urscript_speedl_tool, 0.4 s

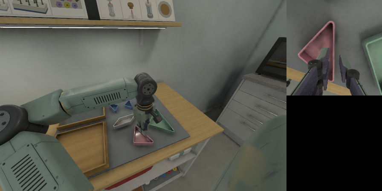R 6 403 298, 0 100 0, 71 0 70, 17. Base. Camera 473, 0 56 83, 100 0 0

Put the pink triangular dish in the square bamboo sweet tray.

speedl(in_tool([-0.001, -0.004, 0.046, 0.00, 0.00, 0.00]), a=5)
rq_move(218)
set_base([0.000, 0.000, 0.000])
